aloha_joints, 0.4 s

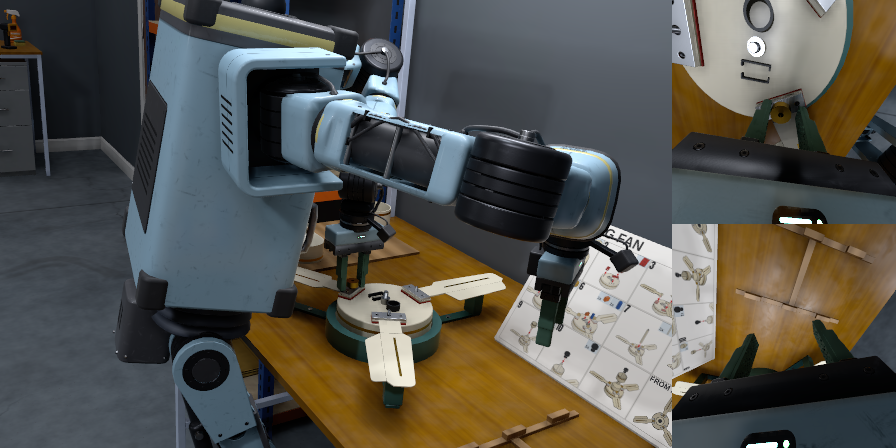R joints 103 73 -107 115 -96 77 -88, 381 -380 205, 0 0 -100, -76 -65 0, 74. L joints 105 6 -131 124 68 -54 -138, 237 47 98, 0 0 -100, -99 -15 0, 33. Torso joints 506. Base. Camera -259 -1112 668, 34 88 -34, 94 -34 6
[1.828, 0.106, -2.294, 2.168, 1.186, -0.950, -2.407, 0.30, 1.797, 1.268, -1.860, 2.011, -1.669, 1.341, -1.529, 0.67, 0.506, 0.000, 0.000, 0.000]

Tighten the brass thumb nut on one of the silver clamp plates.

[1.712, 0.205, -2.185, 2.172, 1.156, -1.088, -1.669, 0.30, 1.796, 1.267, -1.860, 2.010, -1.669, 1.341, -1.529, 0.67, 0.506, 0.000, 0.000, 0.000]
